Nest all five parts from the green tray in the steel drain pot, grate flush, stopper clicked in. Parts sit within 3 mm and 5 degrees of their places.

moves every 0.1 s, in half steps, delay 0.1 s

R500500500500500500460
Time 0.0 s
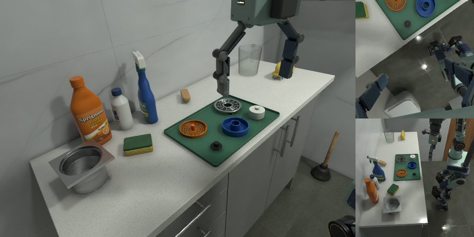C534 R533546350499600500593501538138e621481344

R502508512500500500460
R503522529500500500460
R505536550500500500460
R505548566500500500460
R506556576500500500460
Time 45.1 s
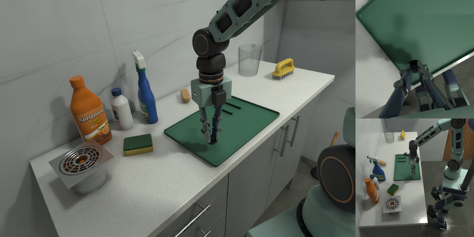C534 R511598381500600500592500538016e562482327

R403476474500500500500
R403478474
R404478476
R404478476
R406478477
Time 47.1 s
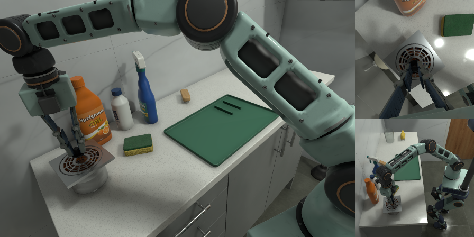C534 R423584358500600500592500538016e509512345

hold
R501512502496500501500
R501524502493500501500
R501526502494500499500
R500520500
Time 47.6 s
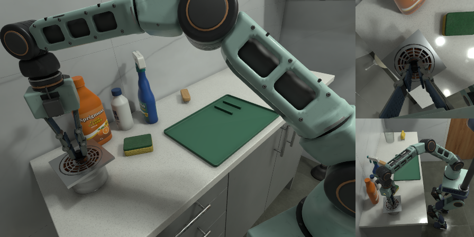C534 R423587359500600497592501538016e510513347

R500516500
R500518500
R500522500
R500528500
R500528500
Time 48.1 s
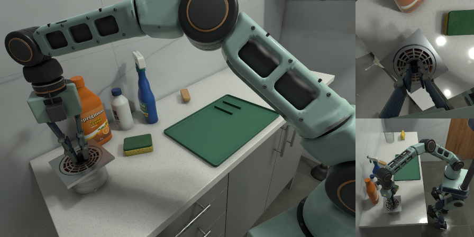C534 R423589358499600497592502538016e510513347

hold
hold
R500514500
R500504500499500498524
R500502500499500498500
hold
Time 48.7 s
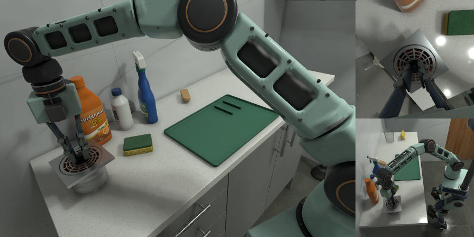C534 R423589358500600497592501538026e510513347

R501502502
hold
hold
R500498500
R500482500
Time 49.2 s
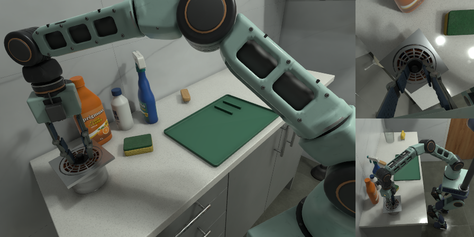C534 R423589359500600497592501538040e510513347

R500460500500500500530
R504440499
R509432495
R521426491
R531428490e526472494
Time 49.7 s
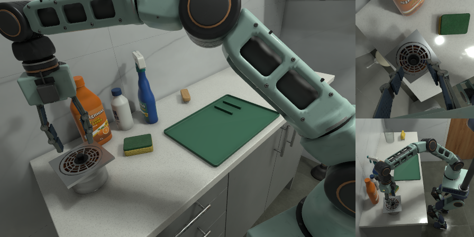C534 R424576358500600497592501538068e511511345

R530444493
R520464493
R509482495
hold
hold
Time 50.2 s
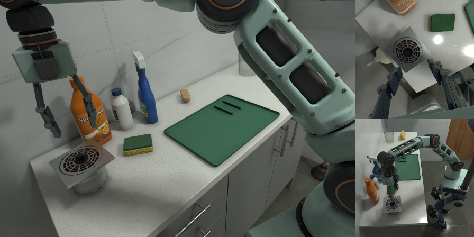C534 R430564356500600497592501538070e516505344

R500502500
hold
hold
hold
hold
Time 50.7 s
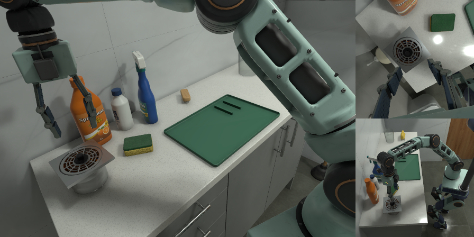C534 R430565356500600497592501538070e516505344

hold
hold
hold
hold
hold
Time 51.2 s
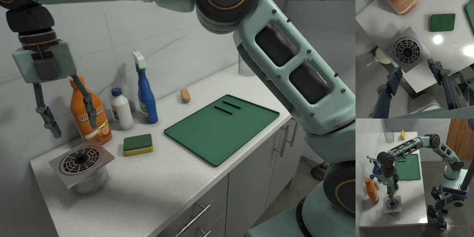C534 R430565356500600497592501538070e516505344

done
